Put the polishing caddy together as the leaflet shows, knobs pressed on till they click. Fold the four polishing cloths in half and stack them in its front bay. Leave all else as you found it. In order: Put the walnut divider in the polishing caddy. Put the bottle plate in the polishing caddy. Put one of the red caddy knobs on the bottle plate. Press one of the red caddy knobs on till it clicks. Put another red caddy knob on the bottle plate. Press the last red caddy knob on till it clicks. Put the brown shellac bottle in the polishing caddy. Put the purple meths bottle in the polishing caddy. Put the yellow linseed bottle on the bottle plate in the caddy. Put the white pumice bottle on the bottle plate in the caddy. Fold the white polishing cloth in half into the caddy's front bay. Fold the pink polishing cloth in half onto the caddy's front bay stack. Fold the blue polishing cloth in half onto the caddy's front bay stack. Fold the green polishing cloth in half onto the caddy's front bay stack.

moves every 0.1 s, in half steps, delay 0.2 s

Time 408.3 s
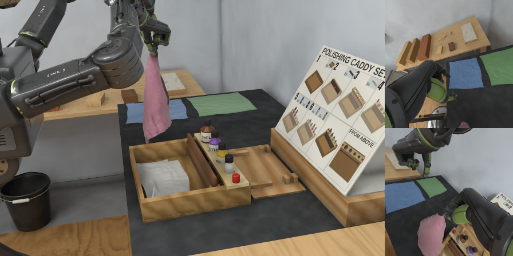C522 R467563568498596528573482566000t511541624i520547624m506545563r490543556l478542551e457547466 L462563615520598504549494413025t515481625i515426625m506456574r490460566l479461560e391512611

hold
hold
hold
hold
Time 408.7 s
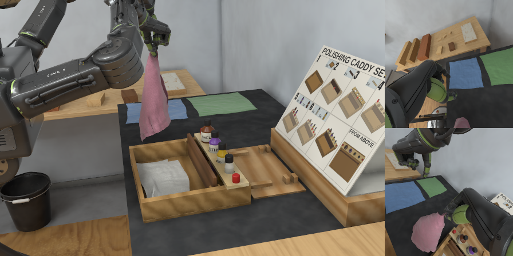C522 R467563568498596528573482566000t511541624i520547624m506545563r490543556l478542551e457547466 L462563615520598504549494413025t515481625i515426625m506456574r490460566l479461560e391512611

hold
hold
hold
hold
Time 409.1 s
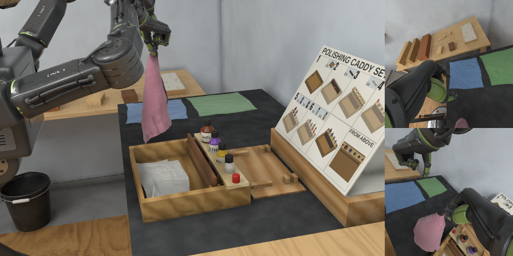C522 R467563568498596528573482566000t511541624i520547624m506545563r490543556l478542551e457547466 L462563615520598504549494413025t515481625i515426625m506456574r490460566l479461560e391512611

hold
hold
hold
hold
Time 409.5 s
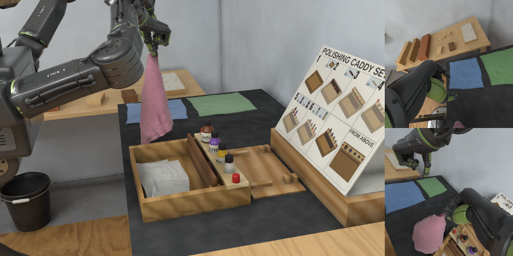C522 R467563568498596528573482566000t511541624i520547624m506545563r490543556l478542551e457547465 L462563615520598504549494413025t515481625i515426625m506456574r490460566l479461560e391512611

hold
hold
hold
hold
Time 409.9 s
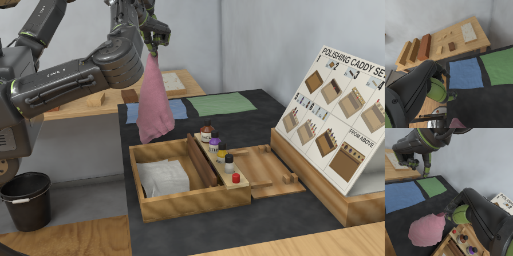C522 R467563568498596528573482566000t511541624i520547624m506545563r490543556l478542551e457547466 L462563615520598504549494413025t515481625i515426625m506456574r490460566l479461560e391512611

hold
hold
hold
hold
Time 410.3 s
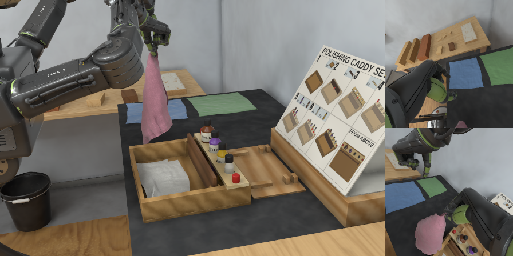C522 R467563568498596528573482566000t511541624i520547624m506545563r490543556l478542551e457547466 L462563615520598504549494413025t515481625i515426625m506456574r490460566l479461560e391512611

hold
hold
hold
R499496498498496496500 L496498506505510496500t500494499i500504500
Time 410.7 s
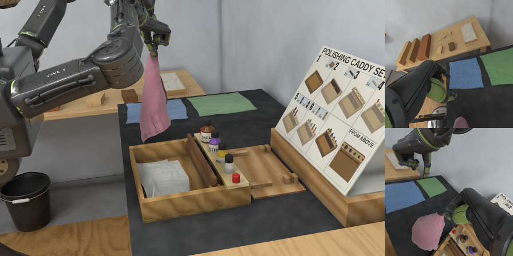C522 R467563568498596528573482566000t511541624i520547624m506545563r490543556l478542551e457547466 L462563615520598504549494413025t515481625i515426625m506456574r490460566l479461560e391512611

R499496498496492495500 L493498514508520494500e475510528
R496494502495488493500 L489500520509524492500t500495500i500504500e471520543
R496492502494486492500 L488504518511524489500t500499500i500501500e469528550
R498492501496486491500 L489508515510524487500t500495499i500506499m500500498r500500498l500500498e469534550
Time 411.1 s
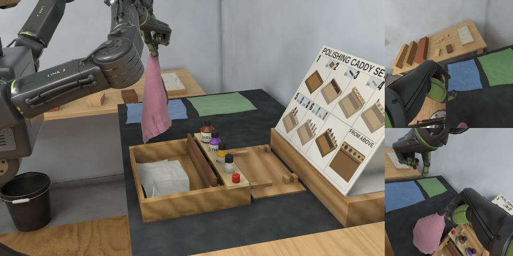C522 R467563568499597526570482569000t511541624i520547624m506545563r490543556l478542551e457547466 L461563618523597506540496408018t515476624i515429625m506456574r490460566l479461560e387514616

R500494500496486491500 L490512513508526488500t500499500i500502500m500500499r500501500l500500499e469540550
R499494498493484490500 L489514509508526488500t500495499i500505499m500500499r500500499l500500499e467544549
R499492498493484490500 L488518507507526486500t500500501i499500500m500500501r500500501l500500501e463542546
R498492501493484490500 L488520507507526486500t500502500i500499500e462548544
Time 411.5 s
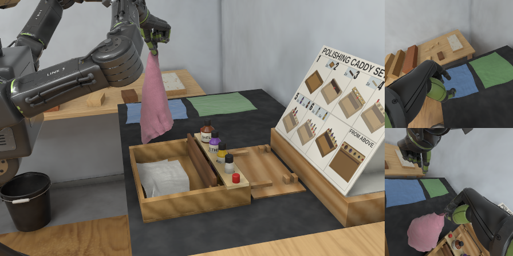C522 R467562569503597522560481577000t511541624i520547624m506545563r490543556l478542551e457546467 L460565622533594507522500402014t515473624i516432625m506456573r490460565l479461559e380522627

R496492502493482488500 L488522507505526487500t500503501i500498501e463558546
R498492501493480488500 L487526506503526486500t500502500e462566544
R498490501493480488500 L488524503503526486500e461568541
R498492501493480488500 L489526500503526486500e458568535
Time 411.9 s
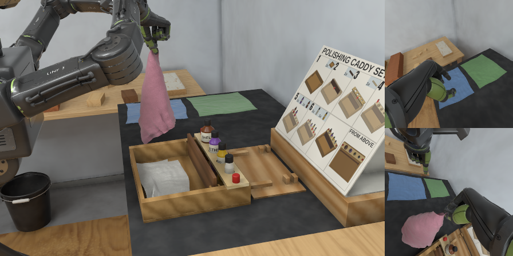C522 R467561570509598517548481586000t511541624i520547624m506545563r490543556l478542551e456545468 L458570624544590503502503400015t515474624i515431625m506457574r490460566l479461560e371534637

R498492501492480486500 L489526500501526487500e456566530
R498492501492480486500 L489526500499528487500e453572527
R498492501492480486500 L491524499498528486500
R498492501493480488500 L490524498498526486500
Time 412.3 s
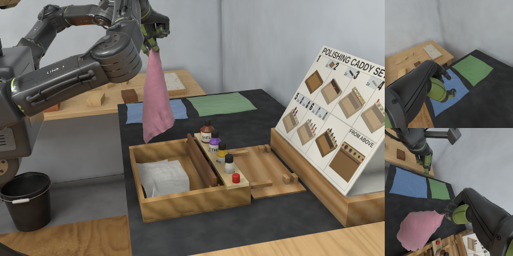C522 R468559570516598513533482593000t510541624i520547624m506545563r490543556l478542551e456544470 L456576624552585495483504402016t515475624i515431626m506457574r490460566l479461560e362548644

R498492501491480489500 L491524495496526486500
R498492501490478487500 L492522492496526486500
R498492501492478486500 L493522494494526487500
R497492499492478486500 L493522494495524489500
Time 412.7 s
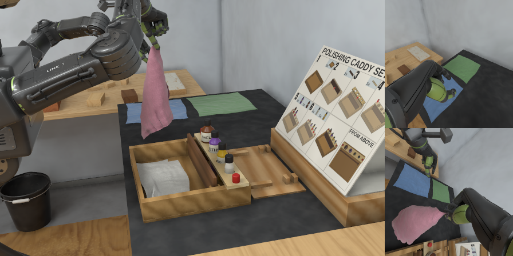C522 R468558571524597510517486598000t510541624i520547624m506545563r490543556l478542551e455543472 L455581623559579482464505407016t515475624i515431626m506457574r490460566l479461560e351562646

R497490499492480486500 L494520492493524490500
R497492499492480486500 L496520491493524490500
R498492501492480486500 L496520491492524491500
R498492501492480486500 L496520491492524491500
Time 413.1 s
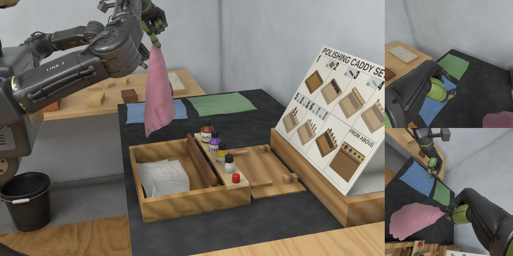C522 R468557572532594508499492600000t510541624i520546624m506545563r490543556l478542551e455543474 L454586622560573467448505415016t515475624i515431626m506457574r490460566l479461560e342572645

R498492501493480488500 L496518491492524491500
R497494499493480488500 L496516491490522491500
R497494499493480488500 L498516490490522491500
R497492499493480488500 L498516490491520493500
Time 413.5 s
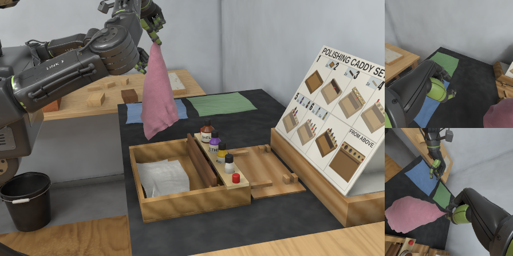C522 R468555572540591508484499599000t510541624i520546624m506545563r490543556l478542551e454542476 L454590620558566452434504425016t515475624i515431626m506457574r490460566l479461560e336578643

R497492499491482489500 L498516490491520493500
R497494499491482489500 L498514490491520493500
R500494500493484490500 L498514490491518495500e496492500
R499492498495484489500 L500512489489518496500e501490502
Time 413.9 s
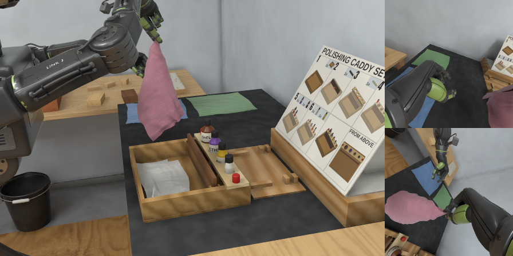C522 R469554573547588508470507595000t510541624i520546624m506545563r490543556l478542551e453541479 L453594617553559439423503436016t515475624i515431626m506457574r490460566l479461560e334580642

R497494499493486490500 L500512489489518496500e505492502
R497494499494486492500 L500512489491516495500e505496502
R497494499494486492500 L498510490492514497500e505496502
R499494498497488493500 L498510490492514497500e508494503
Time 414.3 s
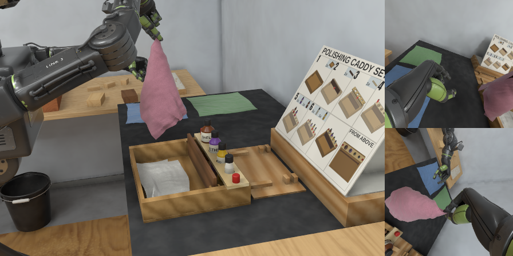C522 R469553573553585510460514591000t510541624i520546624m506545563r490543556l478542551e452540480 L453597615546553428415501447016t515475624i515431626m506457574r490460566l479461560e335578642

R499496498497490493500 L501506491492512497500
R498498496 L499504494
hold
R497496497500500500500 L497498497500502500500
